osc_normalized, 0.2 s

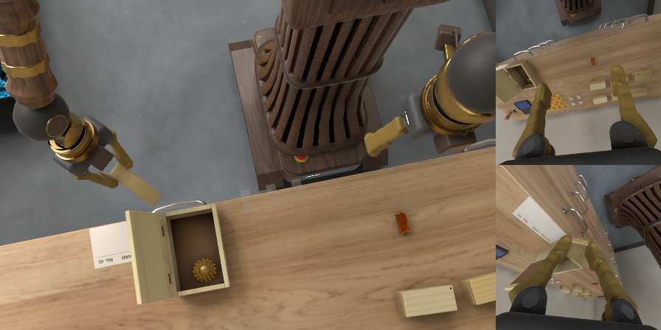R 333 -515 110, 22 22 -95, -69 73 1, 25. L 423 -78 336, 0 0 -100, 0 100 0, 100. Camera 555 -329 983, -21 4 -98, 20 98 0

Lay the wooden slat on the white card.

[0.110, -0.130, -0.134, 0.121, -0.108, 0.143, 1.00, 0.000, 0.000, 0.000, 0.000, 0.000, 0.000, -1.00]
